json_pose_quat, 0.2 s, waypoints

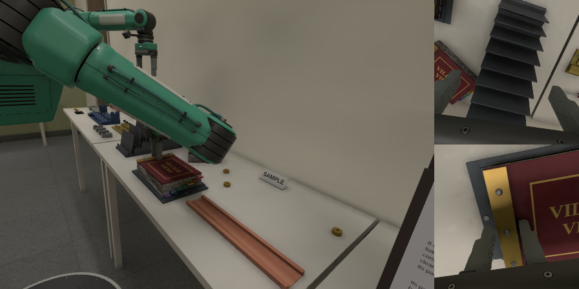R 445 -35 68, 1 0 -100, -11 -99 0, 31. L 543 198 363, 0 0 -100, 0 100 0, 110. Base. Camera 7 -773 395, 69 66 -31, 70 -71 6
{"right": {"position": [0.445, -0.035, 0.068], "rotation": [0.000, -0.998, 0.055, -0.004], "gripper": 0.031}, "left": {"position": [0.543, 0.198, 0.363], "rotation": [0.001, 0.000, -1.000, 0.000], "gripper": 0.110}, "base": [0.000, 0.000, 0.000]}

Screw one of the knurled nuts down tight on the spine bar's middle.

{"right": {"position": [0.449, -0.038, 0.088], "rotation": [0.000, -0.999, 0.042, -0.003]}, "left": {"position": [0.544, 0.199, 0.363]}}
